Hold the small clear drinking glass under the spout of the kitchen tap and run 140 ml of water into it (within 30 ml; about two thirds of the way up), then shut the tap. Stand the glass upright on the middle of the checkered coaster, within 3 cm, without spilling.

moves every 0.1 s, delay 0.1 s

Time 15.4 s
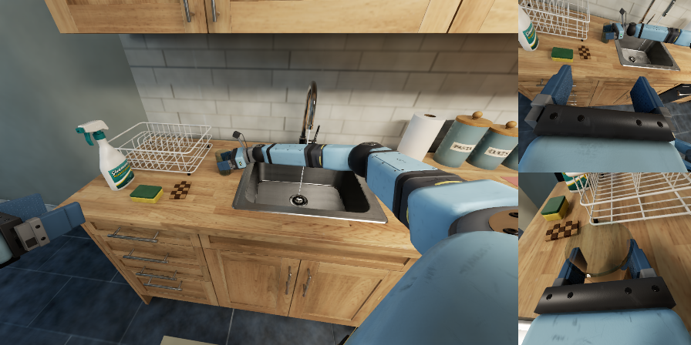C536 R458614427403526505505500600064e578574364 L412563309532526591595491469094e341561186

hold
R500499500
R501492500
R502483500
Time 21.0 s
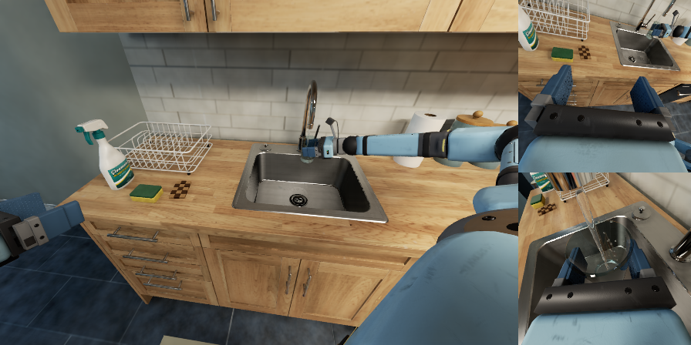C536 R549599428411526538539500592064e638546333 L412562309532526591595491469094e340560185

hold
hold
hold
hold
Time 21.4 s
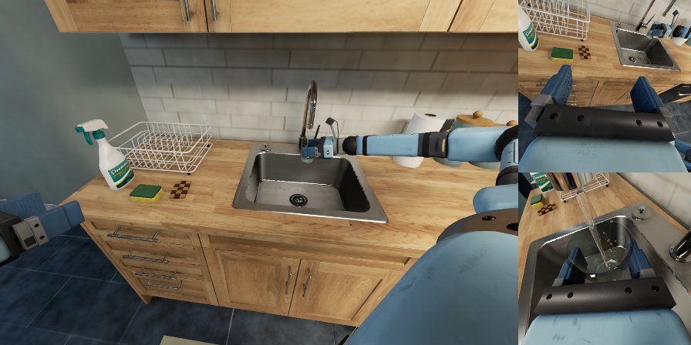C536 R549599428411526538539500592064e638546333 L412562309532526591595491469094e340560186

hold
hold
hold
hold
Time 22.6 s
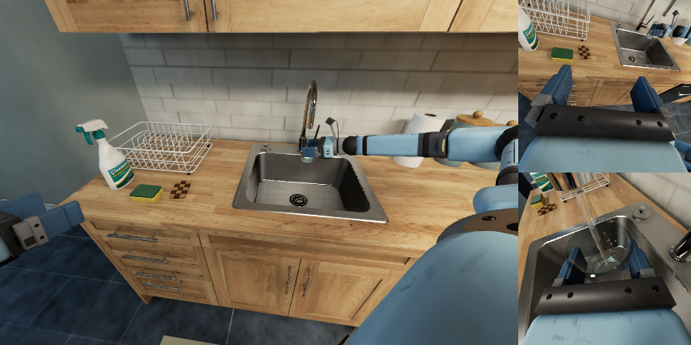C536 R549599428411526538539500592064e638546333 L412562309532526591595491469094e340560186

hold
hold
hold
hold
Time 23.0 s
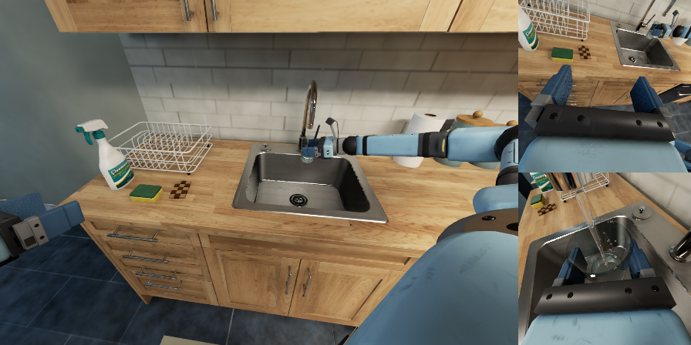C536 R549599428411526538539500592064e638546333 L412562309532526591595491469094e340560186

hold
hold
hold
hold
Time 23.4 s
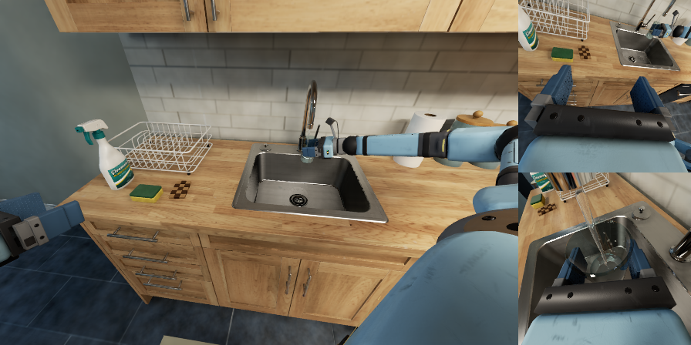C536 R549599428411526538539500592064e638546333 L412562309532526591595491469094e340560186

hold
hold
hold
hold
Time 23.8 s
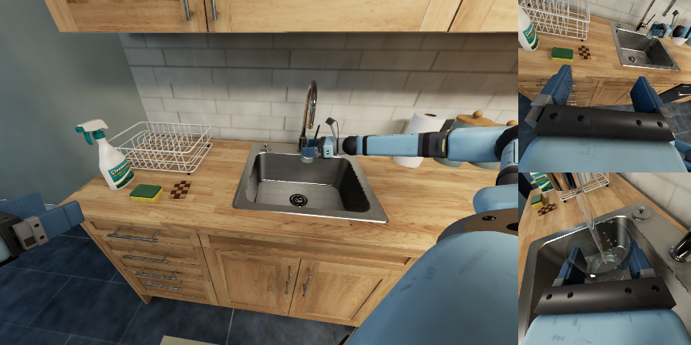C536 R549599428411526538539500592064e638546333 L412562309532526591595491469094e340560186

hold
hold
hold
hold
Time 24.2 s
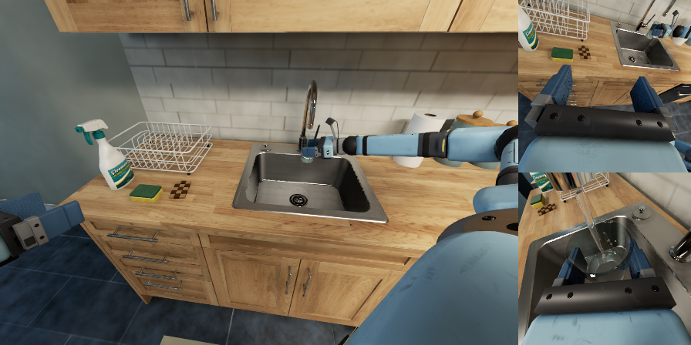C536 R549599428411526538539500592064e638546333 L412562309532526591595491469094e340560186

hold
hold
hold
hold
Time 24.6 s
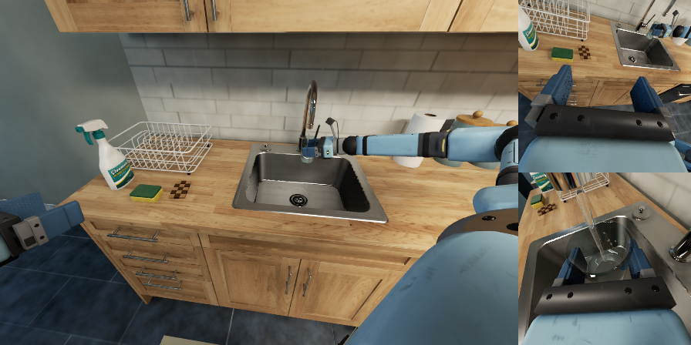C536 R549599428411526538539500592064e638546333 L412562309532526591595491469094e340560186

hold
hold
hold
hold
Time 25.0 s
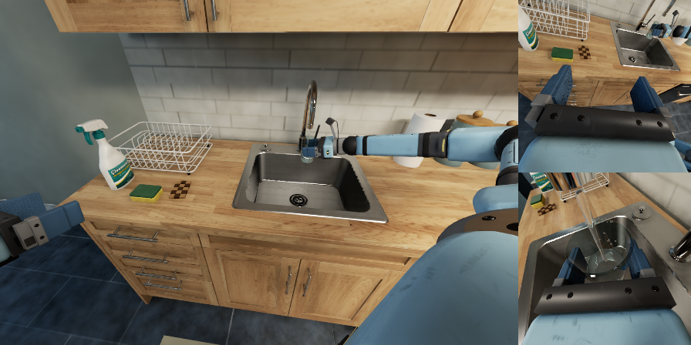C536 R549599428411526538539500592064e638546333 L412562309532526591595491469094e340560186

hold
hold
hold
hold
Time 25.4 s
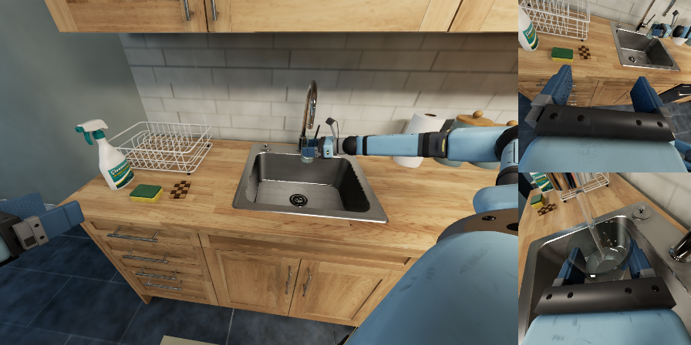C536 R549599428411526538539500592064e638546333 L412562309532526591595491469094e340560186

hold
hold
hold
hold
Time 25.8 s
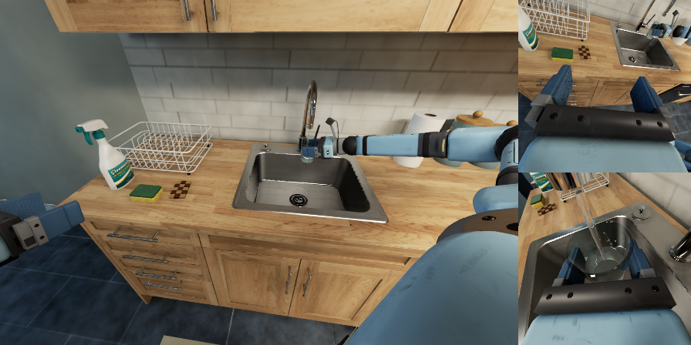C536 R549599428411526538539500592064e638546333 L412562309532526591595491469094e340560186

hold
hold
hold
hold
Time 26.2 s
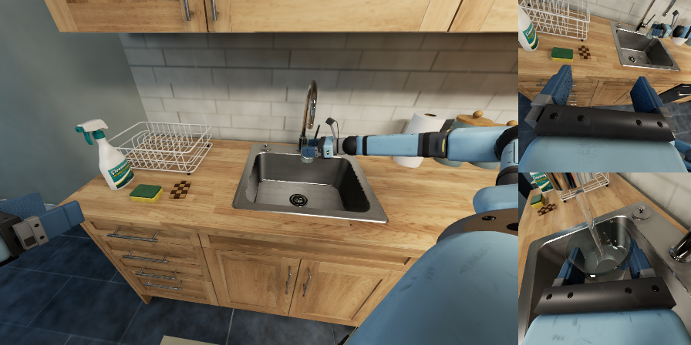C536 R549599428411526538539500592064e638546333 L412562309532526591595491469094e340560185

hold
hold
hold
hold
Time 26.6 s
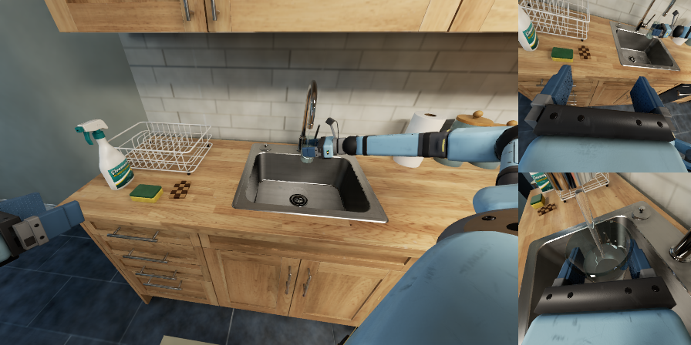C536 R549599428411526538539500592064e638546333 L412562309532526591595491469094e340560185

R501499500
R504499500
R510499501
R518499502
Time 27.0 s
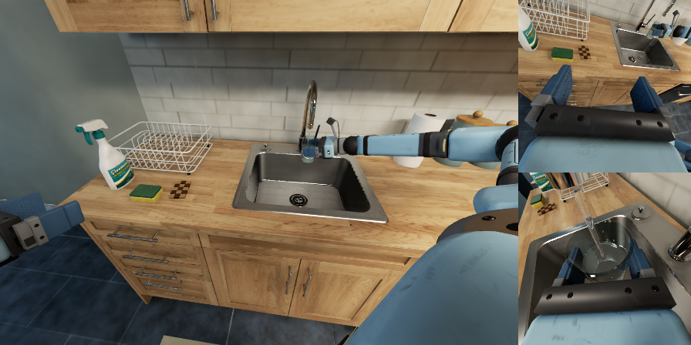C536 R550599429411526538539500592064e639546333 L412562309532526591595491469094e340560185

R525499503
R527498507
R526496512
R517493519500501500500
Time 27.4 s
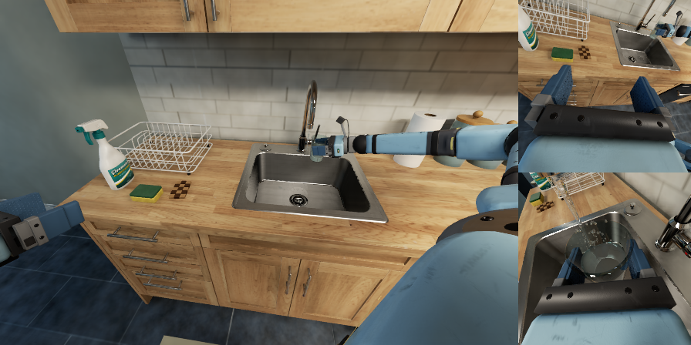C536 R561598431411526538539500592064e640544331 L412562309532526591595491469094e340560186

R508491525
R500490530500501500500e488511515
R495491533500502500500e483513518
R494493534e480514520
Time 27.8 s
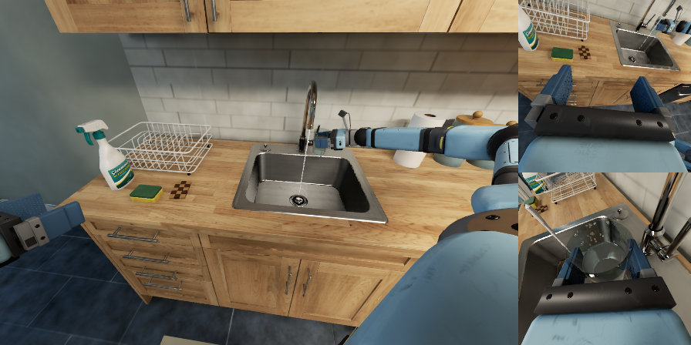C536 R564595443412526539540500592064e637548335 L412563309532526591595491469094e340561185

R495497531
R497497527
R499498522
R500498518
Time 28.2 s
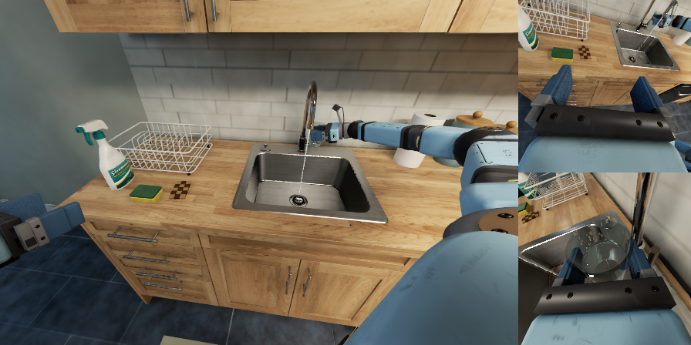C536 R563594456412526540541500591064e628554343 L412563309532526591595491469094e341560185

R500499514
R501500512
R501501510
R501500507
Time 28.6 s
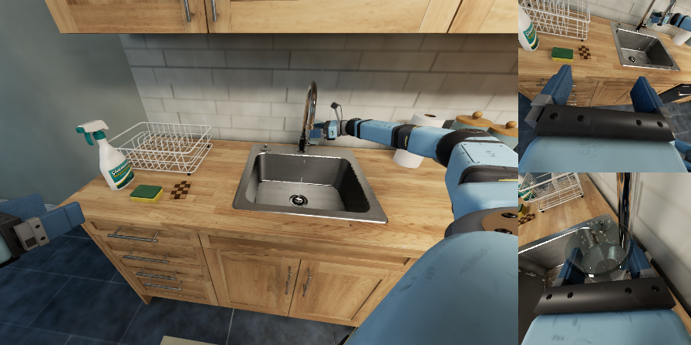C536 R563594462412526540541500591064e622557348 L412562309532526591595491469094e341560186

R501500505
hold
hold
hold
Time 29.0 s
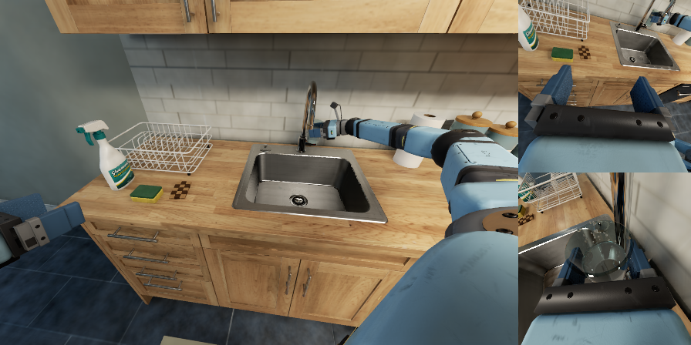C536 R563594463412526540542500591064e620558349 L412562310532526591595491469094e341560186

R500500499
R500500494
R498500485
R495499476
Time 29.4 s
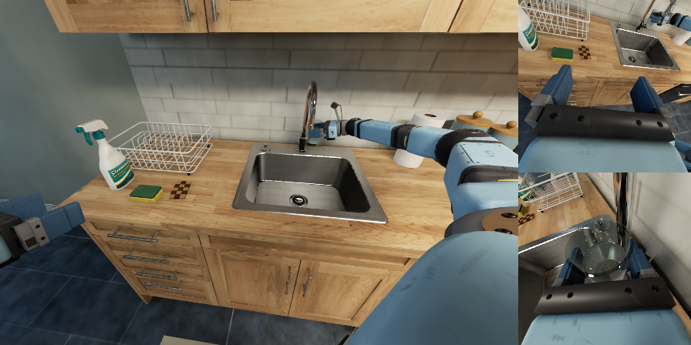C536 R563594461412526540542500591064e622557348 L412563309532526591595491469094e341560185

R492499467
R489501461
R485503458500498500500
R482504457
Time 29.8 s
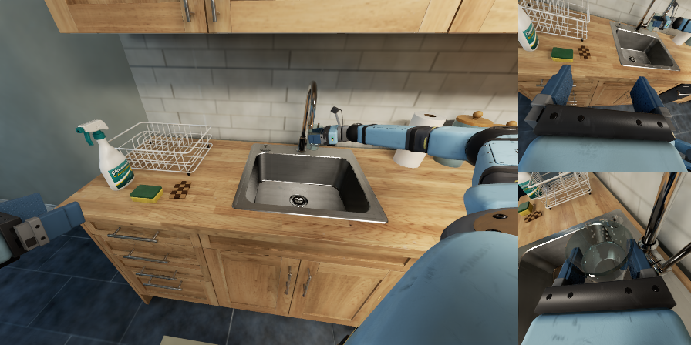C536 R558595446412526540542500591064e632552340 L412562309532526591595491469094e340560185

R479504457500498500500
R478504457500497500500
R476504459500497500500
R473504463500498500500
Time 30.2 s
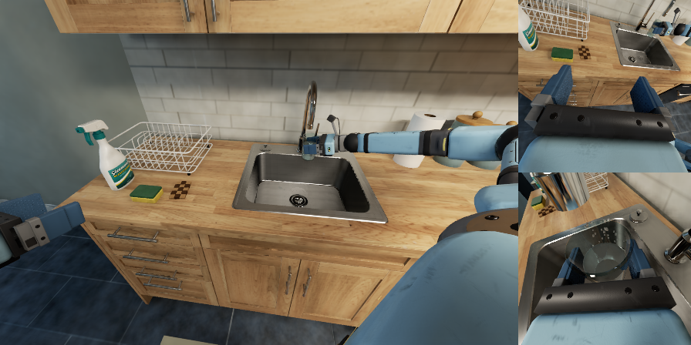C536 R549597428411526537539500592064e638546333 L412562309532526591595491469094e340560186

R468503469500498500500
R463503474
R458503480
R455502485
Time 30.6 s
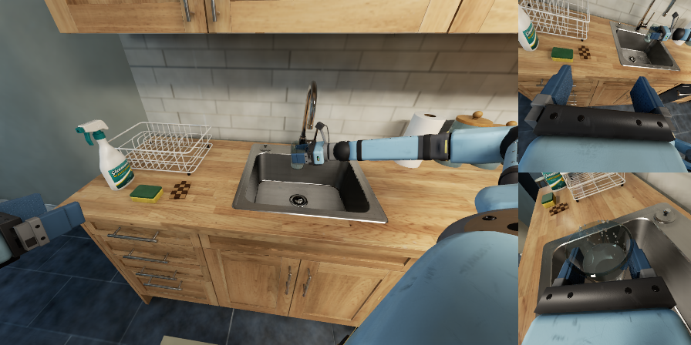C536 R533599415410526536537500593064e639545332 L412562309532526591595491469094e340560186

R453502487
R451501488
R451501489e478518519
R451501489e475517520
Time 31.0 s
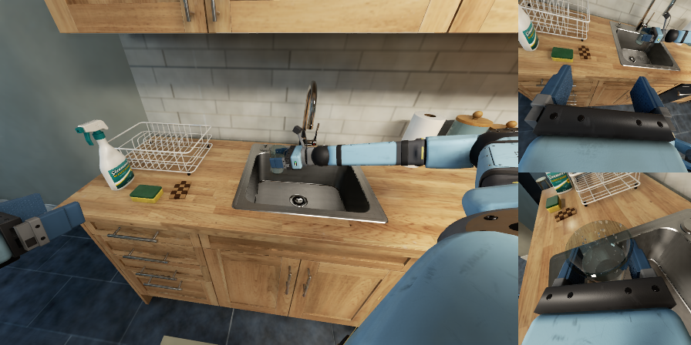C536 R512600410410526536537500593064e633553339 L412562309532526591595491469094e340560185

R451501489e474518519
R451501489
R452501490
R452501490e468520517
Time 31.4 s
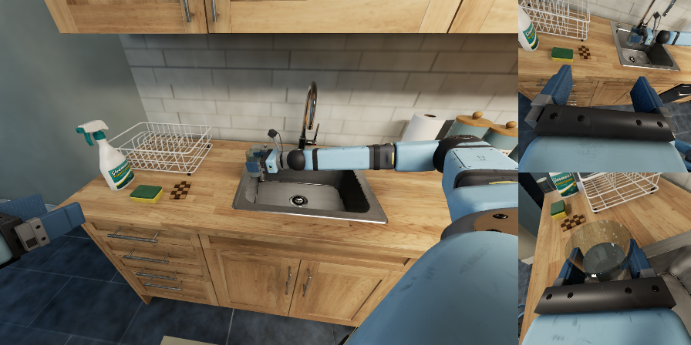C536 R490601405410526535537500593064e621561348 L412563309532526591595491469094e341561185

R452501489e467522515
R451502488500501500500e464520515
R451500489
R451501489
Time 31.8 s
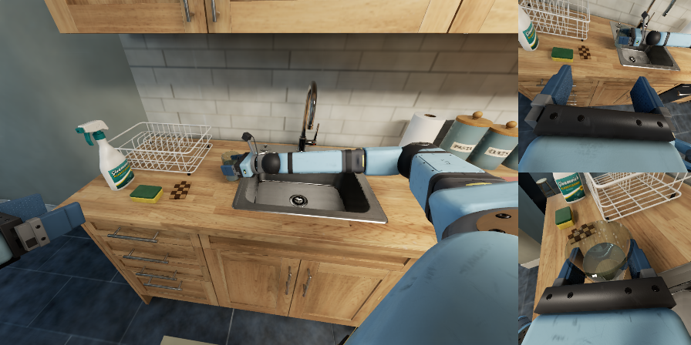C536 R468602401411526536538500593064e606569355 L412563309532526591595491469094e340561185

R452502489
R452501489
R453501490
R455501489
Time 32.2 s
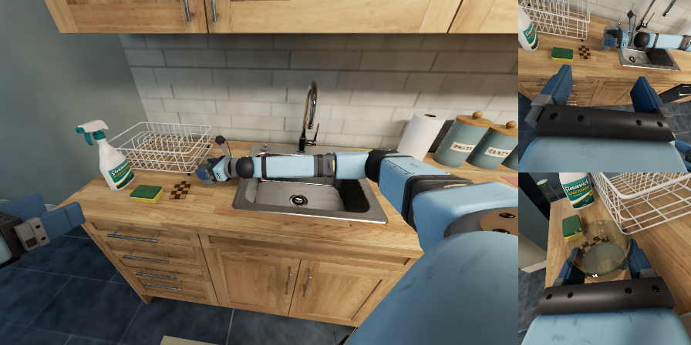C536 R446603397410526536538500593064e587576361 L412563309532526591595491469094e341561185

R462501490
R471500493
R481500496e481508499
R488500497e488506499
